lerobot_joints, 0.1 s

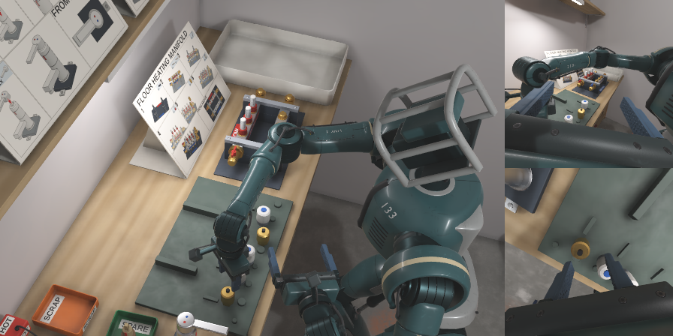R joints 90 -6 -91 65 -89 90 38, 473 99 899, -1 0 -100, 55 -84 0, 52. L joints 12 38 21 137 -64 72 -31, 321 160 1113, 23 -97 -7, -97 -22 -12, 110. Torso joints 333. Base. Camera 431 952 2241, 0 -68 -74, -100 -5 4
{"right_j1.pos": 90.3, "right_j2.pos": -5.9, "right_j3.pos": -90.6, "right_j4.pos": 65.0, "right_j5.pos": -89.3, "right_j6.pos": 89.9, "right_j7.pos": 37.6, "right_grip.pos": 47, "left_j1.pos": 12.0, "left_j2.pos": 38.3, "left_j3.pos": 21.5, "left_j4.pos": 137.2, "left_j5.pos": -63.6, "left_j6.pos": 72.5, "left_j7.pos": -31.2, "left_grip.pos": 100, "t1.pos": 332.9, "forward.pos": 0.0, "left.pos": 0.0, "turn_left.pos": 0.0}

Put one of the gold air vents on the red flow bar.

{"right_j1.pos": 89.1, "right_j2.pos": -9.6, "right_j3.pos": -91.3, "right_j4.pos": 60.3, "right_j5.pos": -90.0, "right_j6.pos": 88.9, "right_j7.pos": 30.2, "right_grip.pos": 47, "left_j1.pos": 12.0, "left_j2.pos": 38.2, "left_j3.pos": 21.5, "left_j4.pos": 137.2, "left_j5.pos": -63.6, "left_j6.pos": 72.5, "left_j7.pos": -31.3, "left_grip.pos": 100, "t1.pos": 332.9, "forward.pos": 0.0, "left.pos": 0.0, "turn_left.pos": 0.0}
